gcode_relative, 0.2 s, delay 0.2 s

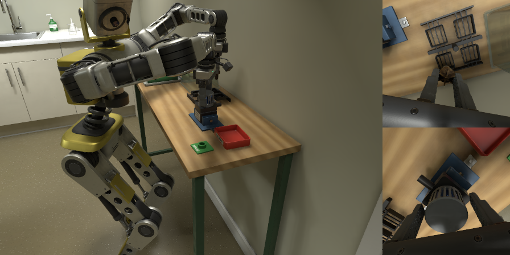R 371 48 96, 0 0 -100, -13 -99 0, 80. L 393 255 146, 0 0 -100, 1 100 0, 26. Base. Camera 482 -887 483, -16 86 -48, 99 17 -2

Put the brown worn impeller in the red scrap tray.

T1 G91 G1 X0.2 Y-0.4 Z18.2
T2 G91 G1 X0.0 Y0.0 Z0.0 A0.0 B0.0 C0.0 S20.0
